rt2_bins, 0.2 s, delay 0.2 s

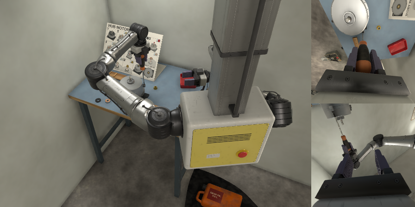R 452 63 1008, -3 100 0, -100 -3 0, 56. L 565 290 1072, 0 0 -100, 62 -79 0, 29. Base. Camera -668 272 1922, 72 -3 -69, -8 -100 -4

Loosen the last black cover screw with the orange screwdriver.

0 128 128 128 128 128 128 104 128 129 125 128 128 171 193 128 128 128
